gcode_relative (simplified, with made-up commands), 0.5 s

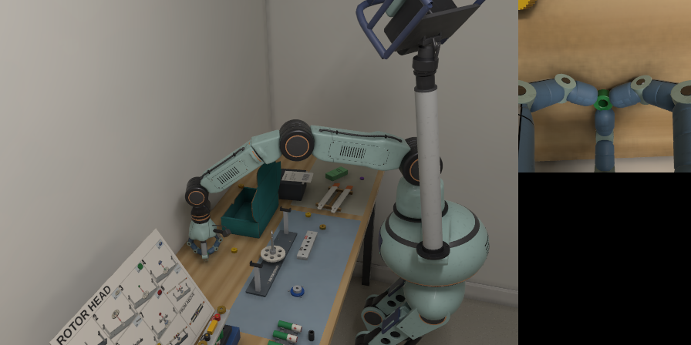R 604 241 -1, 0 1 -100, 56 83 0, 13, tips 0 -16 131, 12 7 129, -12 7 130. Base. Camera -74 1405 1040, 33 -81 -48, -94 -34 -6

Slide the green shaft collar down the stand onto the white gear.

G91 G1 X-2.0 Y0.9 Z16.3 A-0.2 B-0.2 C0.2 S0.0
